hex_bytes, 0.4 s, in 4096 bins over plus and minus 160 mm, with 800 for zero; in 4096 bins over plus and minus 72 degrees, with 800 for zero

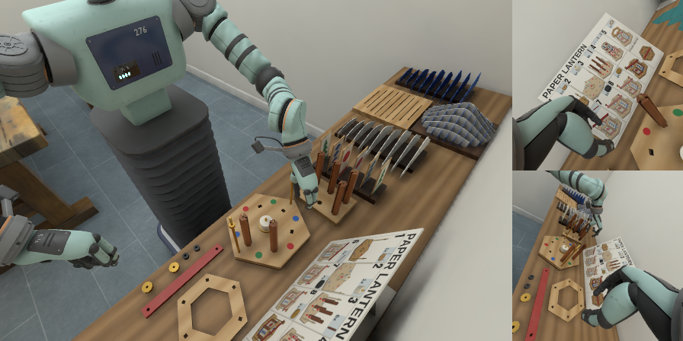R -289 399 171, 0 100 0, 100 0 8, 16, tips 13 20 104, 13 60 105, 5 36 62. L 77 500 355, 0 100 0, -44 0 90, 17, tips 12 -19 105, 13 -60 105, 5 -36 62. Base. Camera 689, -5 74 67, 100 7 0

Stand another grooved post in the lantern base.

800800800800800800CDD8008008008008008008008008003988377A97FC7FA6B8CAB800800800800800800800800800800800800
